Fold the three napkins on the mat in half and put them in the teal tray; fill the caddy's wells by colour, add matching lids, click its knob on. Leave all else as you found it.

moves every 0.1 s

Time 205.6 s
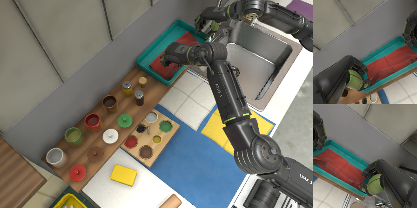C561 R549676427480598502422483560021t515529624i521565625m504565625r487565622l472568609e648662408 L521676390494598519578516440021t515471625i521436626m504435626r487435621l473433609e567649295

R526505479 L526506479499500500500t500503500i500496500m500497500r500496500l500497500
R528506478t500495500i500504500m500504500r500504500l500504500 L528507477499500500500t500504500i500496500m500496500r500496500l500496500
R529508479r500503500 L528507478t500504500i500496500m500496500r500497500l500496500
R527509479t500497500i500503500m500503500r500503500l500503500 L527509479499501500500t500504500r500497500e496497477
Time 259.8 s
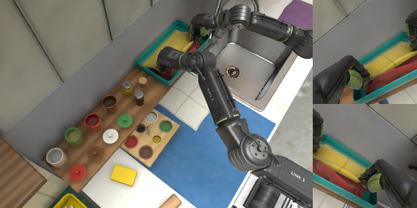C561 R540688434475597506423476559000t514538624i525545624m505549626r488547621l472549609e644669407 L513687397487596523577524441000t516465624i522452625m504453625r488453622l472451609e565658299

hold
L503499498
R503498498
hold
R502499499
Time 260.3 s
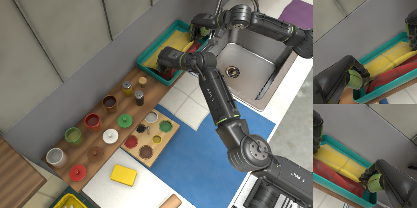C561 R541687433475597506423476559000t514538624i525545624m505549626r488547621l472549609e645669407 L513687396487596523577524441000t516465624i522452625m504453625r488453622l472451609e565658299

hold
hold
hold
hold
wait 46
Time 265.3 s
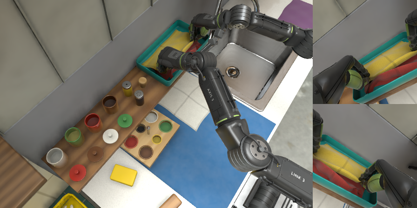C561 R540687433475597506423476559000t514538624i525545624m505549626r488547621l472549609e645669407 L513687397487596523577524441000t516465624i522452625m504453625r488453622l472451609e565658299

hold
hold
hold
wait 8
R503499498 L503499497
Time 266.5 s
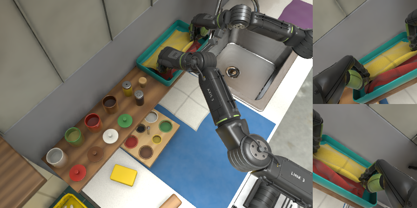C561 R540687433475597506423476559000t514538624i525545624m505549626r488547621l472549609e645669407 L513687397487596523577524441000t516465624i522452625m504453625r488453622l472451609e565658299

R505499497 L504499496
R507499496 L505499495499500499500
R508498496500500499500 L506499495
R508499496499500499500 L506499495
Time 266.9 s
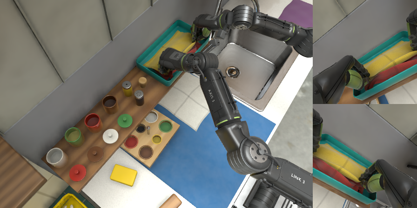C561 R542687432476597507423477559000t514538624i525545624m505549626r488547621l472549609e647670409 L514687395488597522577523441000t516465624i522452625m504453625r488453622l472451609e564658297

R507498495 L505499495e500497498
R506499496 L505499495499500499500
R505499497500500499500 L505499496
hold
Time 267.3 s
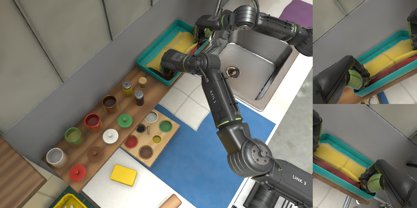C561 R545687431477597506423478560000t514538624i525545624m505549626r488547621l472549609e648670410 L516687393489597521577522441000t516465624i522452625m504453625r488453622l472451609e564656295

hold
hold
hold
hold
R502498499
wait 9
R502498499t504525489m499491495r500501500 L501497499t502475490i498514494m500506497r500499500
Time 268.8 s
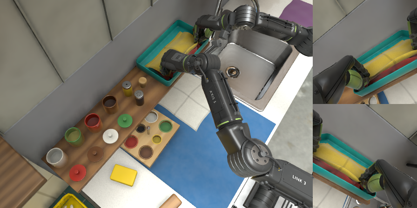C561 R545687431477597506423478560000t514538624i525545624m505549626r488547621l472549609e648670410 L516687393489597521577522441000t516465624i522452625m504453625r488453622l472451609e564656295

R502496499t503515494i495498498m499498497r500506501l499505500 L502496499t501484494i499506497m500499498r500494500l499495500
Rt502501499i497508501m500509500r500508500l499512500 Lt500497499i500493500m500490500r500490500l499488501
Rt502493500i497516501m501514500r500512500l500514500 Lt500505500i502487500m500487500r500488500l499485501
R501499499t503490501i499516501m501513500r500508499l501509500 Lt499508501i500486500m500487501r500492499l500491500
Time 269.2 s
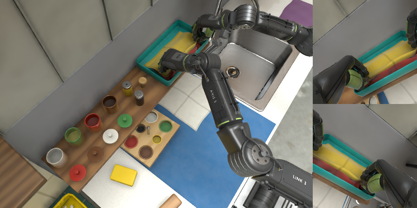C561 R545686431477597506423478560008t515536624i522557625m504559626r488557621l472562609e648669410 L516686393489597521577522441008t515465624i521442625m504442625r488442622l471438610e564656295

Ri499511500m500507499r500509500l501506500 L501498499t499507501i500491500r500492500l501494499
R501497499t500497501i499503500m500502500 L501497499i500497500m500497500
R502494498t500499500l500503500 L502494498
R503491498l500501500 L503492498l500499500
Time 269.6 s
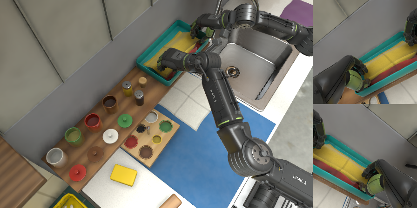C561 R545685431477597505423478560018t515530624i521563625m504564625r488564621l472566609e648669410 L516685393489597521577522441019t515470624i521436625m504437625r488436622l472434609e564655295

R503490498l500501500 L503491498t500501500m500499500r500499500l500499500
R503490498i500501500 L503490498
R503489498m500501500r500501500 L502489498
R502489498 L502488498i500499500
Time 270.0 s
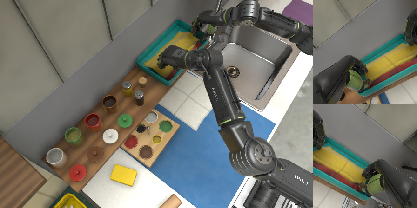C561 R545681430477597506423478559019t515530624i521564625m504564625r487564621l472567609e648667409 L517681393489597521577522441020t515471624i521436625m504436625r487436622l472433609e565654295

R502490498t500499500 L503489498
R503490498e500492497 L503490498
R503490498l500501500 L503490498r500499500l500499500
R503491499 L503491498
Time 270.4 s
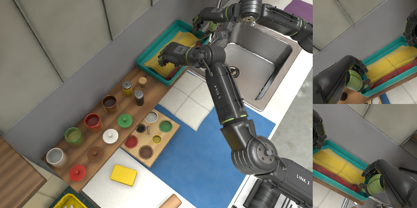C561 R546677430477597506423478560020t515529624i521564625m504564625r487565621l472567609e648664409 L517677393489597521577522441020t515470624i521435625m504436625r487435622l472433609e566652296

R502494498 L502494499
R501496499 L501496499
R501498499
hold
hold
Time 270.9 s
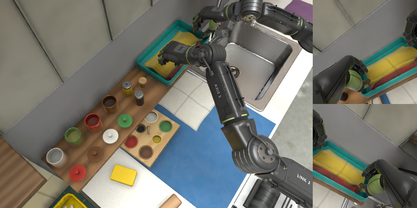C561 R546676430477597505423478559020t515529624i521564625m504564626r487565621l472567609e647663408 L517676393489597521577522441020t515470624i521435625m504436625r487435622l473433609e566652296

R506499496t500499500i500501500m500501500r500501500 L506499495t500501500i500499500m500499500
R511500492i500502500m500502500r500502500l500501500 L510500492t500502500m500498500r500499500l500499500
R518501486t500499500 L515501488i500499500
R523502482t500499500l500502500 L520502484t500502500i500499500r500498500l500498500
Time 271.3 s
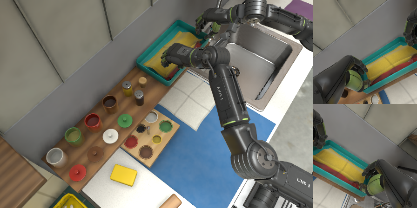C561 R550676427477597506423478559023t515528624i521566625m504566626r487566621l472568609e651664412 L521676390488597521577522441023t515472624i521435625m504434625r487434622l473432609e564651291

R525503480500501500500t500499500 L524503482500501500500r500499500l500499500e494496477
R526504480t500498500i500501500m500501500r500501500 L524504482i500498500m500499500r500499500l500499500e496495478
R523505481 L521505483i500499500
R519505485t500498500i500502500m500502500r500502500l500502500 L518506486t500502500i500498500m500498500r500498500l500498500
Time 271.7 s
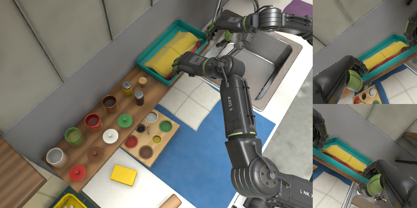C561 R560678418476597506423477560025t515526624i521567625m504567626r487567621l472569609e659667418 L531678382488597522577523440025t515473624i521433625m504433625r487433622l473431609e562649280

R515508488 L514509490
R512513491t500498500i500503500m500503500r500503500l500503500 L512513492t500503500i500497500m500497500r500497500l500497500
R510518492i500502500m500502500r500502500 L511519493i500498500m500498500
R510523493t500497500i500502500m500502500r500502500l501502500e509511506 L511523493t501503500i500498500m500498500r500498500l500498500
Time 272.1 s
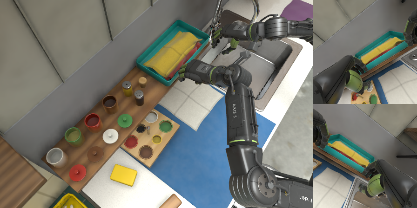C561 R565684414477597506423478560030t515525624i521570625m504570626r487570621l472572609e663671421 L536685379489597521577522440031t514476624i521430625m504430625r487430622l473428609e560651276

R509527493e510511506 L509527493
R508529494t500497500i500502500m500502500r500502500l500502500e508515505 L508530494t500502500i500498500m500498500r500498500l500498500
R506531496i500502500r500502500 L506531496i500498500m500498500
R504531497t500497500i500503500m500503500r500503500l500503500 L504531498t500503500i500497500m500497500r500497500l500497500
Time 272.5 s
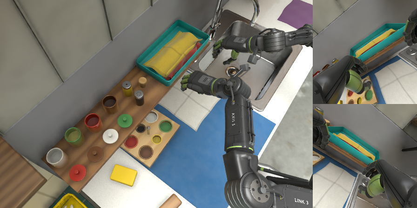C561 R568697412477597506423478560035t515522624i521572625m504572626r487572621l472574609e667677423 L539698376489597521577522440035t515478624i521428625m504428625r487428622l473426609e558656273

R501533499 L501533500e497512502
R500534501t500497500i500503500m500503500r500503500l500503500 L499534501t500503500i500497500m500497500r500497500l500497500
R498537502 L498536502
R497538503t500497500i500503500m500503500r500503500l500503500 L497538503t500503500i500497500m500497500r500497500l500497500
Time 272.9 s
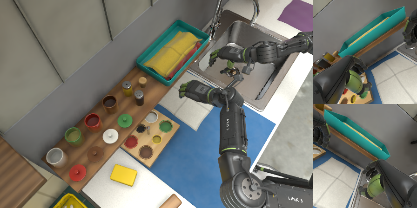C561 R568713412477597506423478560041t515519624i521575625m504575626r487576621l472578609e668686424 L539713377489597521577522440042t515481624i521425625m504425625r487424622l473423609e557663275

R496539503e501519498 L496539503
R495538503t501497500i500503500m500503500r500503500l500503500e499516497 L495538504t500503500i500497500m500497500r500497500l500497500
R495534504e499514497 L495534504
R496530504t500498500 L496530504t500502500
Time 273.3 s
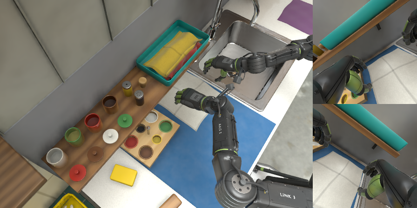C561 R566730414477597506423478560048t515516624i521578625m504578626r487579621l472581610e668693423 L536731379489597521577522440048t515484624i521422625m504422625r487421622l473419609e556672278

R496526504 L496526503
R496524503i500501500m500501500r500501500l500501500 L496523503i500499500m500499500r500499500l499499500
R496523503 L495522504e501513509
R496522504t500499500 L495522504t500501500e501511510
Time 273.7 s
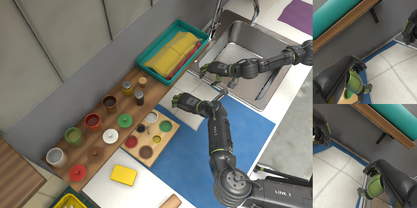C561 R563742416477597506423478560049t515515624i521579625m504579626r487580621l472582610e668699421 L534742381489597521577522440050t515485624i521421625m504421625r487420622l472418609e556678281

R495520504 L495520504
R496519503i500501500r500501500l500501500 L496519503r500499500l500499500
R496515503500500501500 L496514503
R497513503t500499500m500501499 L497513502t500501500i500499500m500499500
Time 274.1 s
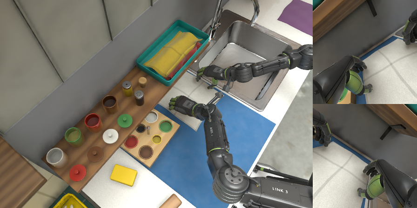C561 R561751418477597506423478560051t515514624i521580625m504579626r487580621l472583610e666703419 L532751383489597521577522440051t515486624i521421625m504420625r487420622l472417609e557683284

R498508502e496500497 L498509501
R499505500m500501500e496499497 L499505500
L500501500
hold
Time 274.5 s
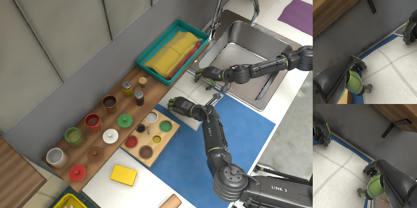C561 R560754419477597506423478560052t515513624i521580625m504581625r487581621l472583610e665704418 L531754383489597521577522440052t515487624i521420625m504420625r487419622l472417609e557685285

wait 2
R501499500
hold
L500498500
hold
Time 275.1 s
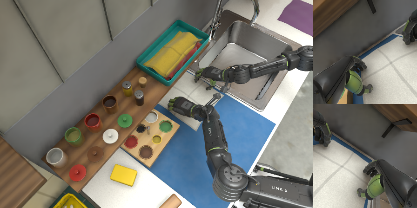C561 R560754419477597506423478560052t515513624i521580625m504581625r487581621l472583610e665704418 L531754383489597521577522440052t515487624i521420625m504420625r487419622l472417609e557685285

hold
L501499499
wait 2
R501500499 L501501499
R501501499 L501502499
R502502498 L501502499
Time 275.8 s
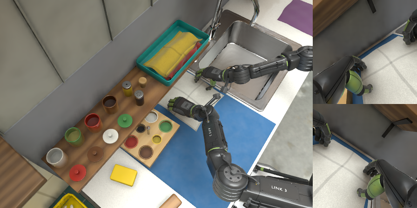C561 R560754419477597506423478560052t515513624i521580625m504581625r487581621l472583610e665704418 L531755383489597521577522440052t515487624i521420625m504420625r487419622l472417609e557686285

R502502498 L501502499
hold
hold
Rt501498501 Lt501501500
L501500499
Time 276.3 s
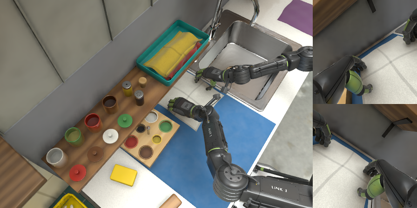C561 R560754419477597506423478560051t515515624i521580625m504581625r487581621l472583610e666704418 L531755383489597521577522440051t515486624i521420625m504420625r487419622l472417609e557686285

hold
R500502500t501497500 L500500500t501501501
R499502501 L499500501
R498502501 L498500502t501501501
R498502502 L498501502
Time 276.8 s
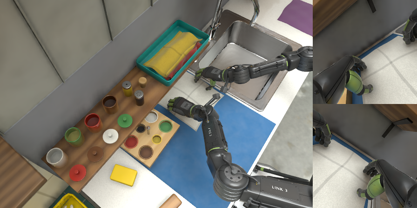C561 R560754419477597506423478560053t515512624i521580625m504581625r487581621l472583610e665704418 L530755384489597521577522440054t515488625i521420625m504420625r487419622l472417609e557686286

R497502503 L497501503
R496502503 L496501503t501498500
R496503503t501503500 L495502503
R496503504t501505500 L495502504t501495499
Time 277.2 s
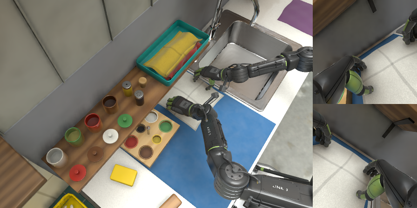C561 R558754420477597505423478560059t514507624i521580625m504581625r487581621l472583610e664704417 L529755385490597521577521440057t515492625i521420625m504420625r487419622l472417609e558686287

R495503505t502508501 L495502504501500501500t501493499
R495503505t501509501 L495501504t501493499
R496503504t501511500 L495501503t501494500
R496503504t501512500 L496500503t500498500
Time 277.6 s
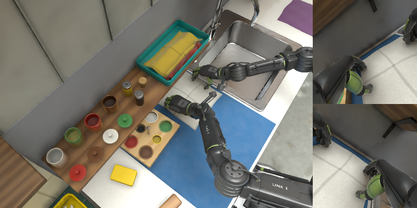C561 R557754421477597505423479560058t515507625i521580625m504581625r487581621l472583610e662704416 L527755386489597521577522440052t515486624i521420625m504420625r487419622l472417609e558687289

R496503504t501513499 L497500503
R497502504t500511499 L497500502
R498502503 L498500501
R499501502 L498500501
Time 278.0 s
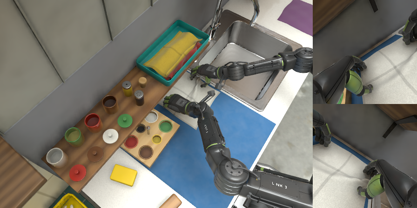C561 R555755423477597505423479560048t516518624i521580625m504581625r487581621l472583610e661704416 L526755388489597522577522440053t515487624i521420625m504420625r487419622l472417609e559687290

Rt499502500
R500500500t499501500 Lt500498501
Rt498500500
Rt498499500
Rt498498500
Rt498497501 L501499499
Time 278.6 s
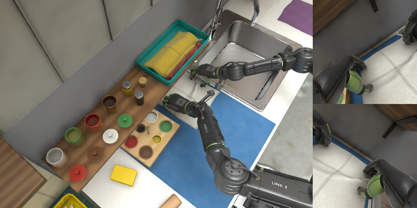C561 R554755423477597506423478560048t516517624i521580625m504581625r487581621l472583610e661704416 L525755388489597522577522440052t515487625i521420625m504420625r487419622l472417609e559687290

Rt498497501 L502497499t499497500
Rt498496501 L503495498
Rt498496500 L505493497t500500499
Rt498495500 L507495497t500502499e499496499
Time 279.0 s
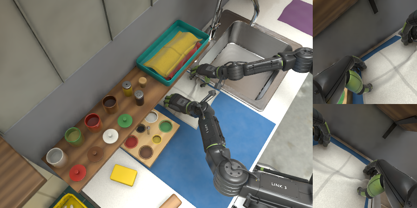C561 R554754423477597506423478560049t515516625i521580625m504581625r487581621l472583610e661704416 L526754387489597522577522440050t515484625i521420625m504420625r487419622l472417609e558686289

L507497496e499496499
Rt498494500 L509499494
L509499494
Rt498493500 L508500495
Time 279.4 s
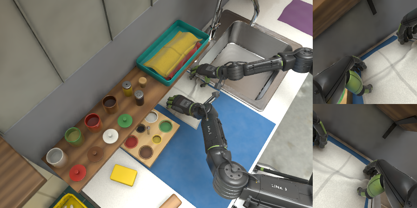C561 R554754423476597506423478560050t515516625i521580625m504581625r487581621l472583610e661704416 L530753385489597522577523440052t515487624i521420625m504420625r487419622l472417609e558685287

L507500496
Rt498493499 L505501497
Rt498492499 L503502498
L503503499
